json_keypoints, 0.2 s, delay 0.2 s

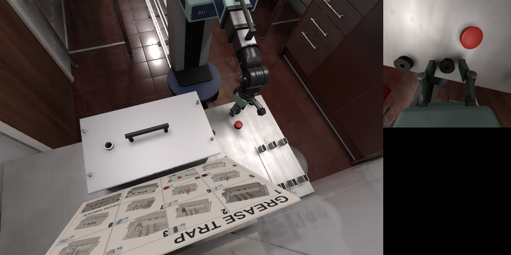R 596 -40 13, 0 0 -100, 34 -94 0, 52. Camera 931 -418 767, -38 19 -91, 32 95 6
{"arm": {"points": [596.0, -39.7, 133.0, 583.6, -5.7, 13.0, 608.1, -73.8, 13.0]}}

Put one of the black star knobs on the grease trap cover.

{"arm": {"points": [596.0, -39.7, 133.2, 590.6, -25.0, 13.2, 601.2, -54.5, 13.2]}}
